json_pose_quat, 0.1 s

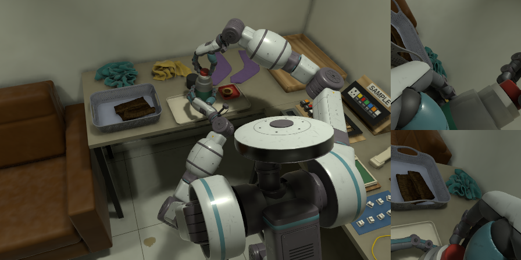R 857 -21 1034, -1 0 -100, 66 75 -1, 36, tips 22 28 153, 30 84 154, 6 85 154. L 845 -19 918, 92 -40 0, -40 -92 -2, 78, tips 26 -10 154, 31 -108 155, 7 -108 154. Base. Camera -271 370 1890, 65 -20 -73, -28 -96 2
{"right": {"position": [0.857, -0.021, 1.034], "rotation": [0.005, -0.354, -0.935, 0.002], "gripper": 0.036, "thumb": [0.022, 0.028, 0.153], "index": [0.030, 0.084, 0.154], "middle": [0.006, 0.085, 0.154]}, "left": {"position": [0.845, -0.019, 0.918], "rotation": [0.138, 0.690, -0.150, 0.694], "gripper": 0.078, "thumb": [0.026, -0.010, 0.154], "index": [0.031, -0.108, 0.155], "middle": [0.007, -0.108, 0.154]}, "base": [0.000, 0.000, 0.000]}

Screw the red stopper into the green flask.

{"right": {"position": [0.861, -0.021, 1.033], "rotation": [0.001, -0.519, -0.855, -0.002], "gripper": 0.021, "thumb": [0.022, 0.041, 0.151], "index": [0.030, 0.077, 0.153], "middle": [0.006, 0.081, 0.153]}, "left": {"position": [0.846, -0.019, 0.911], "rotation": [0.140, 0.694, -0.147, 0.691], "gripper": 0.063, "thumb": [0.025, -0.061, 0.142], "index": [0.030, -0.075, 0.151], "middle": [0.006, -0.090, 0.152]}}
